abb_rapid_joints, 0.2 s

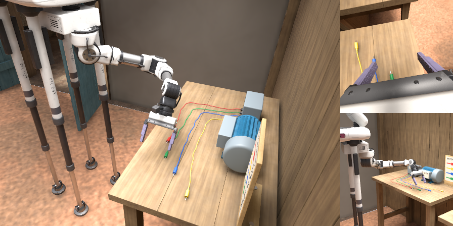R joints -61 71 88 111 87 66 27, 728 -93 102, 13 -61 -79, -95 -30 7, 110. Torso joints 666. Base. Camera 1220 -712 795, -47 68 -57, 81 59 3
MoveAbsJ [-61.5,71.4,87.6,110.8,86.5,65.9,26.5], vmax, fine, tool0;
g_MoveTo 110.0;
Set_torso [666.3];
Set_base [0.0,0.0,0.0];

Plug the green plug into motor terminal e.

MoveAbsJ [-63.8,71.7,88.9,110.0,89.1,65.1,27.3], vmax, fine, tool0;
